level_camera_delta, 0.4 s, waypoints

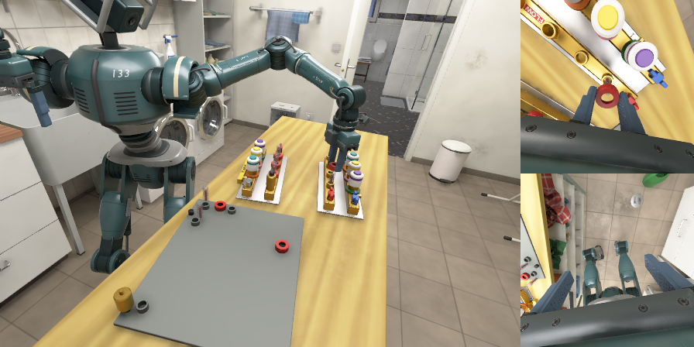R -509 231 550, 0 100 0, -100 0 5, 110. L 257 399 723, 0 100 0, 30 0 -95, 33. Base. Camera 1383, 3 52 85, 100 -6 0

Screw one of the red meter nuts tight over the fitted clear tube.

R500500500 L500509500500500500468 B500500500
